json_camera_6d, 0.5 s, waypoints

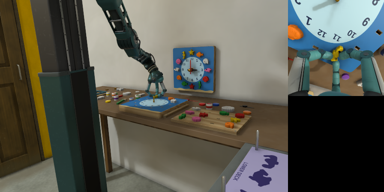R 77 6 1265, 7 97 22, -77 -9 63, 17, tips 0 -18 135, 15 9 135, -13 8 134. Base. Camera 325, -6 -97 -22
{"arm": {"position": [0.077, 0.006, 1.265], "rotation": [-0.636, 0.214, -0.741, -0.769, -0.094, 0.633], "gripper": 0.017, "thumb": [0.000, -0.018, 0.135], "index": [0.015, 0.009, 0.135], "middle": [-0.013, 0.008, 0.134]}, "base": [0.000, 0.000, 0.000]}

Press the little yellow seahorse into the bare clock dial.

{"arm": {"position": [0.076, 0.002, 1.264], "rotation": [-0.637, 0.205, -0.743, -0.769, -0.100, 0.631], "gripper": 0.001, "thumb": [0.000, 0.003, 0.120], "index": [-0.012, -0.007, 0.110], "middle": [0.011, -0.006, 0.111]}, "base": [0.000, 0.000, 0.000]}
